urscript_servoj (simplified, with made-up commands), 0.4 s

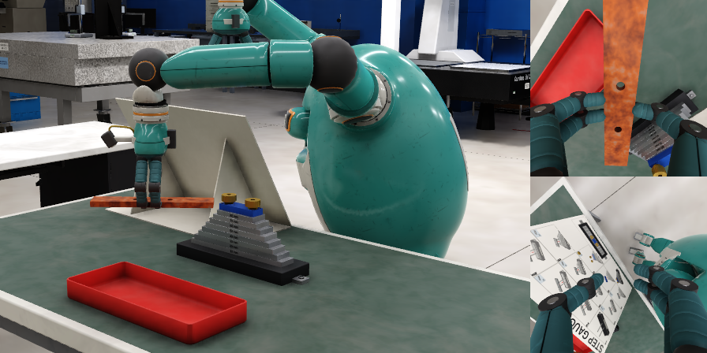R joints 135 54 -68 110 -51 99 71, 319 -45 328, -1 0 -100, -94 -35 1, 40, tips 0 -29 145, 12 28 146, -12 28 147. L joints 93 105 -79 89 -74 86 -84, 427 544 146, 1 0 -100, 2 -100 0, 29, tips 0 24 129, 12 -22 131, -12 -22 131. Torso joints 447. Base. Camera 223 1924 499, 1 -98 -21, -100 -1 1
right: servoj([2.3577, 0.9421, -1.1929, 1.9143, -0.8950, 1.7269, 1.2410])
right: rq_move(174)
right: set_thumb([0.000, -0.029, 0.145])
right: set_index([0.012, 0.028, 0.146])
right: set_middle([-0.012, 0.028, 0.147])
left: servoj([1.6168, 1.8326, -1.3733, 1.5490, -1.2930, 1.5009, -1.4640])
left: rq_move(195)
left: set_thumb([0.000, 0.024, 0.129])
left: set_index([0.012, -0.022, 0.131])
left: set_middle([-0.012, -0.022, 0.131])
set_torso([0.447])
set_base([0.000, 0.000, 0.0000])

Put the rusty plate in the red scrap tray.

right: servoj([2.3570, 0.9432, -1.1927, 1.9159, -0.8948, 1.7265, 1.2412])
right: rq_move(173)
left: servoj([1.5120, 1.8279, -1.3933, 1.4069, -1.2695, 1.4238, -0.7022])
left: rq_move(225)
left: set_thumb([0.000, 0.002, 0.113])
left: set_index([0.012, -0.003, 0.121])
left: set_middle([-0.012, -0.002, 0.121])
set_base([0.000, 0.000, 0.0001])
